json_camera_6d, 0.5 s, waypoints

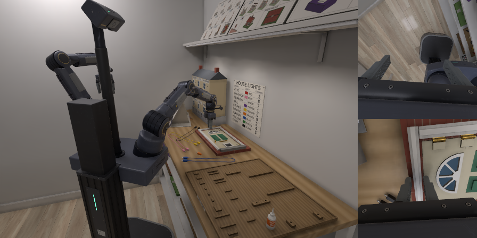R 243 59 1516, 3 95 32, 25 30 -92, 24. L -511 -191 1363, 3 95 32, 94 8 -34, 110. Base. Camera 1471, -3 -95 -32
{"right": {"position": [0.243, 0.059, 1.516], "rotation": [0.967, -0.106, 0.233, 0.255, 0.304, -0.918], "gripper": 0.024}, "left": {"position": [-0.511, -0.191, 1.363], "rotation": [0.345, -0.309, 0.886, 0.938, 0.084, -0.336], "gripper": 0.110}, "base": [0.000, 0.000, 0.000]}

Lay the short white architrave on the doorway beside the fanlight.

{"right": {"position": [0.244, 0.027, 1.474], "rotation": [0.967, -0.106, 0.232, 0.254, 0.302, -0.919], "gripper": 0.089}, "left": {"position": [-0.510, -0.191, 1.363], "rotation": [0.344, -0.309, 0.887, 0.939, 0.084, -0.335], "gripper": 0.110}, "base": [0.000, 0.000, 0.000]}
